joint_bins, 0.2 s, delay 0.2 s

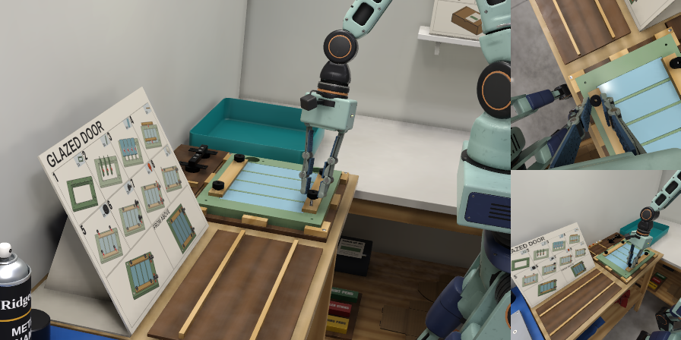R joints 41 25 39 134 -7 25 -79, 377 27 920, 4 22 -97, 98 -18 0, 24. Torso joints 393. Base. Camera 198 1592 1534, 18 -92 -35, -97 -22 9

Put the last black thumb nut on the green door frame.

125 131 125 127 126 125 129 30 128 128 128 128
